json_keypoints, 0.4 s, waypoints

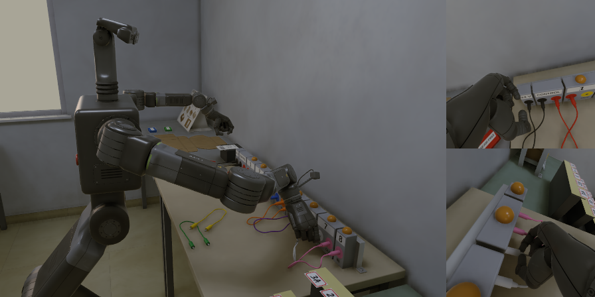R 580 -269 36, 30 4 -95, -9 -99 -7, 0, tips 14 38 105, 19 55 109, 7 44 65, -10 42 57, -22 41 51. L 542 472 192, 9 -31 -95, -96 -29 0, 12, tips 17 -28 107, 18 -66 107, 6 -44 74, -10 -40 66, -21 -39 60. Base. Camera -10 -1104 652, 31 90 -30, 95 -32 1
{"right": {"points": [544.7, -273.8, 150.8, 581.4, -258.8, 37.1, 579.6, -278.7, 35.7], "thumb": [14.1, 38.2, 105.1], "index": [18.8, 55.2, 108.5], "middle": [6.8, 44.2, 64.6], "ring": [-10.0, 42.0, 57.2], "little": [-22.0, 41.3, 51.5]}, "left": {"points": [530.6, 508.9, 305.4, 526.4, 467.4, 191.8, 556.9, 476.5, 191.7], "thumb": [17.4, -28.0, 106.7], "index": [17.8, -66.0, 107.3], "middle": [6.4, -43.7, 74.3], "ring": [-9.8, -40.2, 66.1], "little": [-21.4, -39.0, 59.6]}, "base": [0.0, 0.0, 0.000]}

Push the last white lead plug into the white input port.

{"right": {"points": [543.3, -274.3, 156.0, 580.7, -252.0, 42.8, 577.6, -285.9, 40.3], "thumb": [17.7, 26.5, 107.2], "index": [16.9, 65.8, 108.1], "middle": [5.8, 43.2, 73.6], "ring": [-10.0, 40.0, 65.2], "little": [-21.0, 39.3, 58.5]}, "left": {"points": [494.4, 431.4, 284.5, 479.2, 387.5, 172.7, 511.1, 388.8, 172.4], "thumb": [17.5, -28.3, 106.7], "index": [17.8, -65.9, 107.3], "middle": [5.7, -43.7, 74.2], "ring": [-9.9, -40.3, 65.6], "little": [-21.2, -39.0, 59.7]}, "base": [0.4, 0.1, 0.001]}
